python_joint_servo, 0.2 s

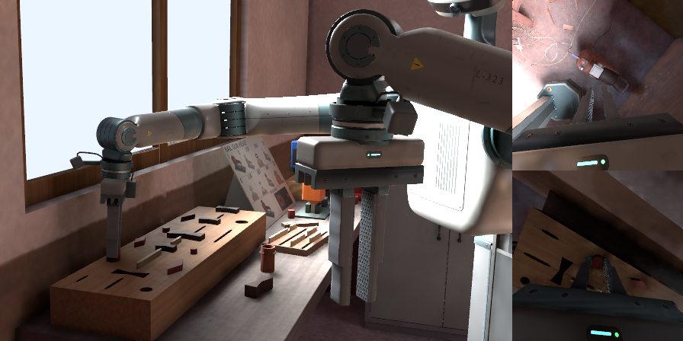R joints 83 43 -87 78 -97 85 -133, 717 -340 110, 5 -1 -100, -20 -98 0, 29. L joints 95 71 -77 107 97 -106 -47, 521 461 288, 0 0 -100, 100 10 0, 21. Torso joints 691. Base. Camera 817 1055 528, -29 -94 -17, -96 29 2
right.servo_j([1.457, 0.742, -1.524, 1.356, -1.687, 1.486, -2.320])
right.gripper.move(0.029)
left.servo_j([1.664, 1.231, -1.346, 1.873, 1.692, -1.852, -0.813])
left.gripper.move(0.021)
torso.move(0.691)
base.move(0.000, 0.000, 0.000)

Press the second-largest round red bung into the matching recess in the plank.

right.servo_j([1.445, 0.740, -1.528, 1.352, -1.693, 1.474, -2.320])
right.gripper.move(0.039)
left.servo_j([1.664, 1.228, -1.347, 1.869, 1.692, -1.853, -0.814])
base.move(0.000, 0.000, 0.001)
